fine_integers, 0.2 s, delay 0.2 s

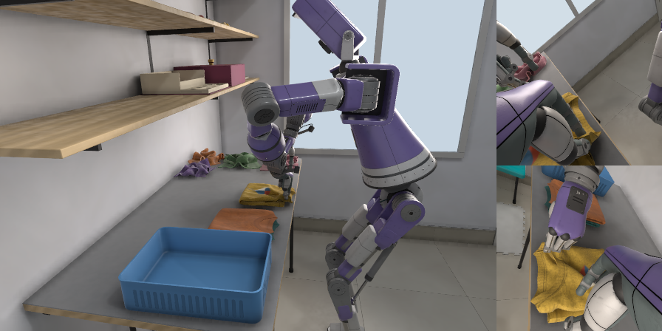R 302 -110 108, -8 -11 -99, 57 81 -13, 20, tips 15 23 125, 15 71 126, 6 43 74, -10 40 66. L 290 28 40, -1 -4 -100, 18 98 -4, 0, tips 16 -38 123, 17 -54 124, 7 -45 63, -10 -43 55. Base. Camera 192 1211 569, 20 -93 -32, -98 -20 -3
30197,-10980,10831,-9410,-29436,1969,1953,1500,2263,12450,1530,7087,12555,625,4347,7426,-976,3993,6570,28989,2826,4048,-2873,-31247,612,0,1597,-3827,12297,1689,-5427,12407,684,-4478,6293,-995,-4347,5548,0,0,0

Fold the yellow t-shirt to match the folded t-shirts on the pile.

30194,-10953,10838,-9411,-29436,1975,1976,1510,2241,12452,1521,7088,12552,609,4336,7436,-979,4071,6535,29554,3749,3280,-2811,-31000,2840,0,1678,-4793,11971,1848,-4406,11993,681,-4476,6278,-994,-4286,5557,-2,3,-1
